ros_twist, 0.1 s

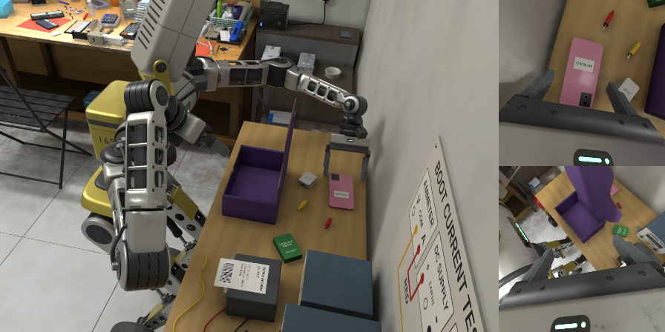R 222 -170 318, 31 56 -77, 88 -47 2, 110. L 563 124 47, 4 -54 -84, -100 -8 0, 98. Base. Camera 458 -879 878, -14 75 -65, 97 22 5

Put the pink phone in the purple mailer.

right_twist: {linear: {x: 0.000, y: 0.000, z: 0.000}, angular: {x: 0.00, y: 0.00, z: 0.00}}
right_gripper: {position: 0.110}
left_twist: {linear: {x: -0.003, y: -0.054, z: -0.082}, angular: {x: 0.00, y: 0.00, z: 0.00}}
left_gripper: {position: 0.098}
cmd_vel: {linear: {x: 0.000, y: 0.000}, angular: {z: 0.00}}
